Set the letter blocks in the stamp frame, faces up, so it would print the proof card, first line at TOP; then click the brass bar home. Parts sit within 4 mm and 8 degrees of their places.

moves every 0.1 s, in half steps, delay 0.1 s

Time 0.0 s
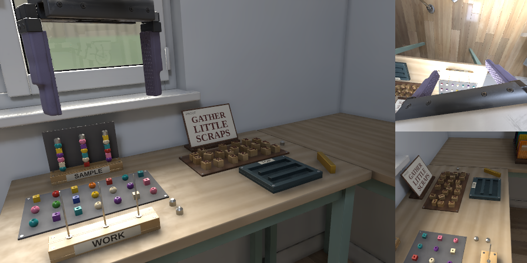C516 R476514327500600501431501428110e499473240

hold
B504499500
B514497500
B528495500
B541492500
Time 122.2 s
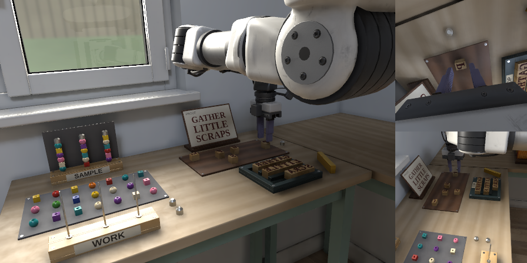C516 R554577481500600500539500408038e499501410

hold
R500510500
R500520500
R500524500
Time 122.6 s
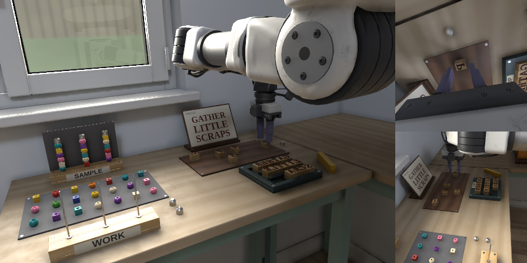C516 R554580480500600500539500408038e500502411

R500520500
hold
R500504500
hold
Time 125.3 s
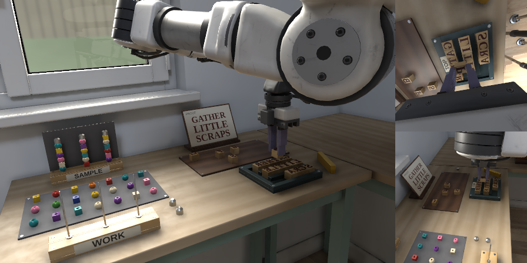C516 R551573427500600501543501410025e472488388

R496512433
R499514458
R500522480
R500522496
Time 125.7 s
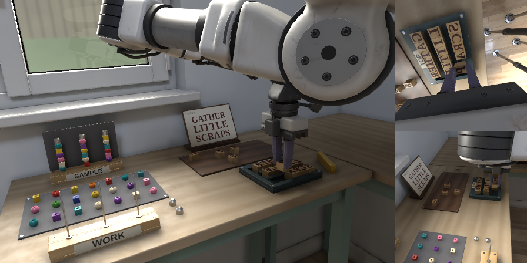C516 R550576415500600500544500410025e470489385

hold
R500502500
hold
hold
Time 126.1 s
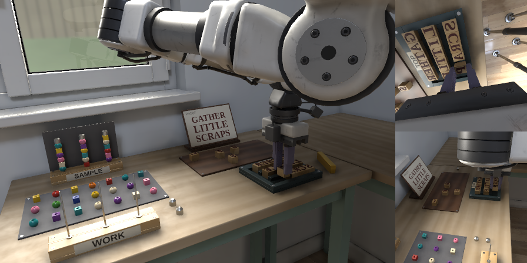C516 R550578415500600500544500410025e470490386

R500502500
R502506502
R502510502
R502512502
R502512500
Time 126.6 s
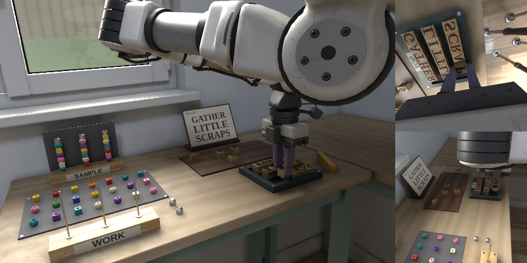C516 R551579415500600500544500410025e470491386

R504512500
R504512500
R502508502
R502504502
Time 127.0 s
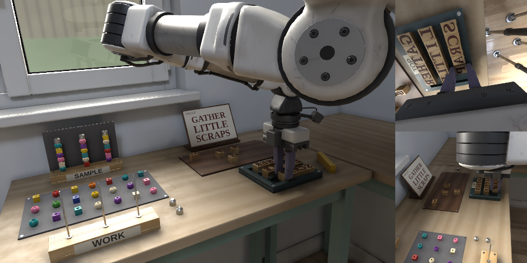C516 R551582415500600500544500410025e471492387

hold
hold
hold
R500500500500502500510
R500500500500502500505
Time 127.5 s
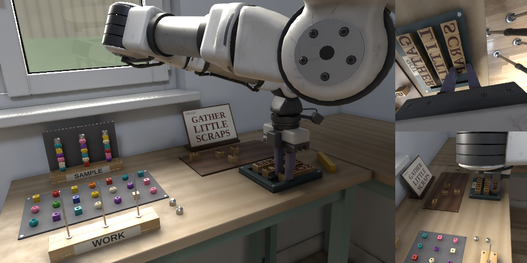C516 R551582415500600500543500410025e471492388

R500500500500500500500
hold
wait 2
R500492500
R500474500
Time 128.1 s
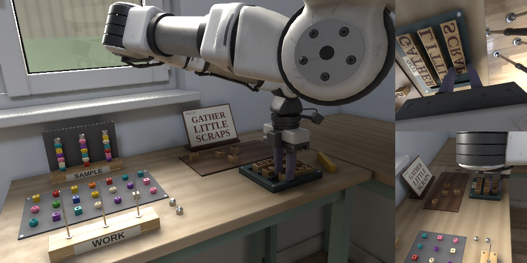C516 R551582415500600500543500410030e471492387

R490462513
R469468539
R450478563500502500506
R439486577
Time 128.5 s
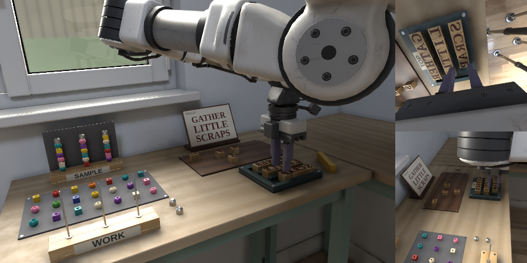C516 R547576421500600500543500410030e469488384

R434490583500502500508
R434496585500502500500
R434504585500502500500
R436514581500502500500
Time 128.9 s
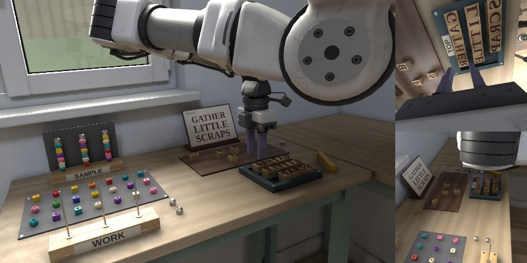C516 R534574438500600500542500409038e467490382

R445518570500502500500
R460518552
R474514531
hold
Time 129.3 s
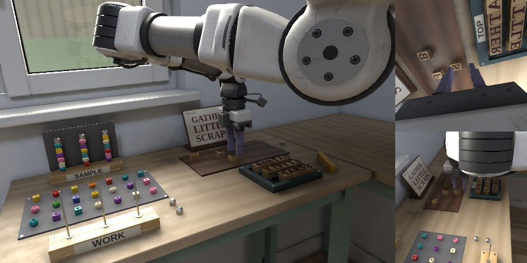C516 R524577451501600499541499409038e468493384

R498502504
hold
hold
R502510500
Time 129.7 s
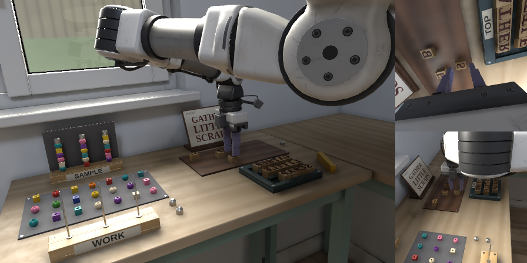C516 R523578452500600500541500409038e468494384

R502518500500502500500
R502522500
R500520500
hold
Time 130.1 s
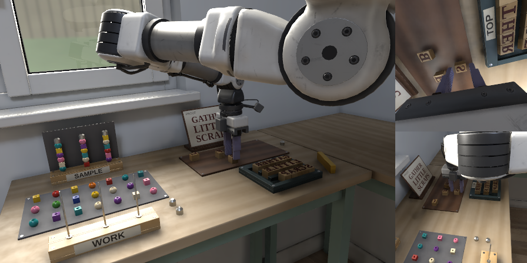C516 R523582452500600500540500408038e468496385

R500504500
hold
R500500500500500500476
hold
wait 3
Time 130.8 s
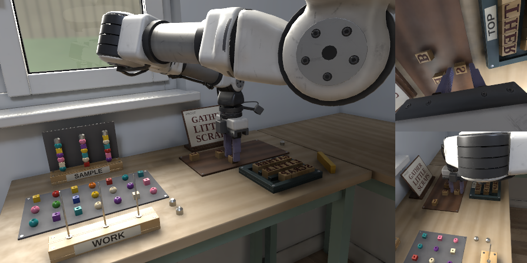C516 R523582452500600500540500408034e468496385

hold
hold
hold
R500488500
R500464500
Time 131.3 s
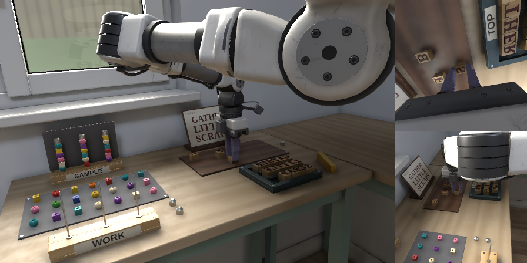C516 R523582452500600500540500408025e468496385

R508452485
R523460458500498500500
R538474434
R548484419500498500500e488482479
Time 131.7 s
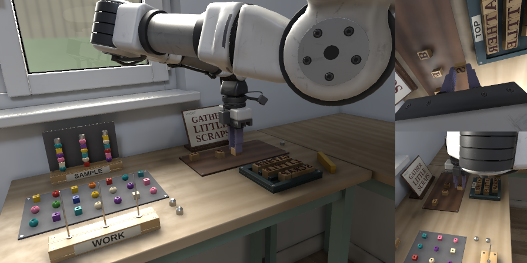C516 R527574444500600500541500409025e467490382

R550490413500498500500e488490480
R553496412500496500500e493490487
R551502411
R553508412
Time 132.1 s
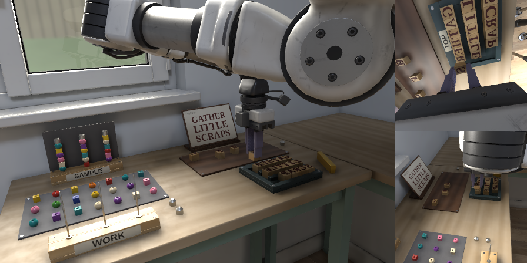C516 R539573424500600500543501410025e465487379

R545510423498498500500
R535512440
R523516462500498498500
R510522483
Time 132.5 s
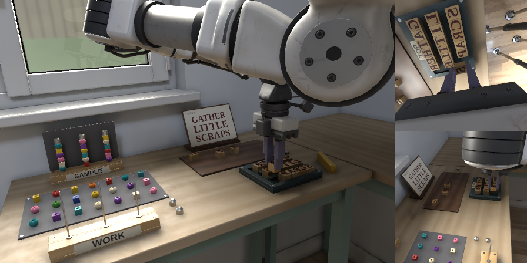C516 R546575413500600500544500410025e466487380

R502520496500500500500
R500512500
hold
hold
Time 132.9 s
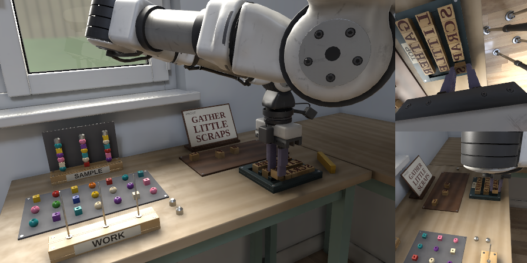C516 R546578412500600500544500410025e466489381

hold
R500502502
R500506502
R502510502
R504512500
R504512500
